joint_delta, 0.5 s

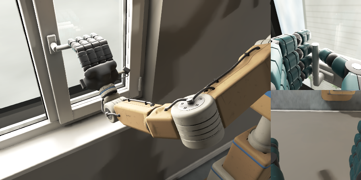R joints 22 141 121 -35 85 116, 290 -337 1486, 0 0 -100, 0 100 0, 156, tips 0 -96 181, 43 93 184, 14 93 184, -14 93 184, -43 93 184. L joints -32 82 95 81 61 2, 463 661 1408, 85 6 52, 52 2 -85, 14, tips 0 20 180, 43 -20 184, 14 -20 184, -14 -20 184, -43 -20 184. Torso joints 738. Camera -282 929 1819, 65 -44 -62, -53 -85 4

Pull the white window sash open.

R501505502504498499500 L494504500504504501486t500476488i500508496m500508496r500508496l500508496
